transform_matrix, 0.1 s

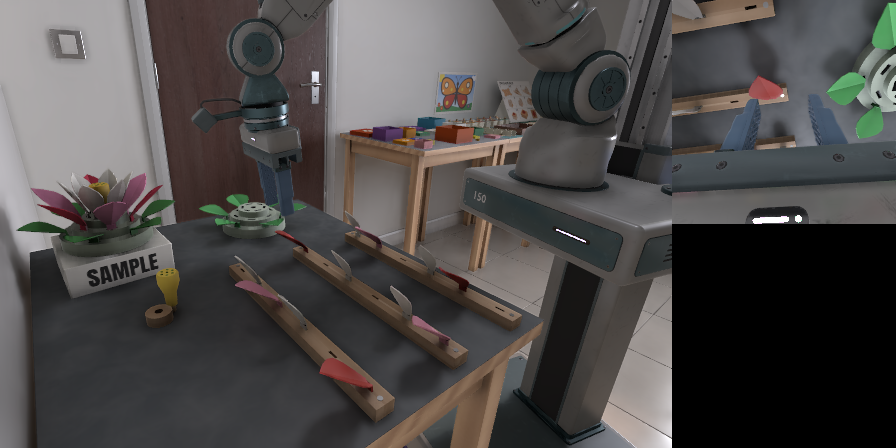R 568 -78 884, -12 -3 -99, 21 -98 1, 47. Base. Camera 700 496 1080, -35 -86 -37, -93 36 2
matrix: 0.970 0.210 -0.120 0.568 0.208 -0.978 -0.033 -0.078 -0.125 0.007 -0.992 0.884; gripper: 0.047
base: 0.000 0.000 0.000

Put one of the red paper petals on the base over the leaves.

matrix: 0.958 0.267 -0.110 0.561 0.265 -0.964 -0.031 -0.058 -0.114 0.000 -0.993 0.875
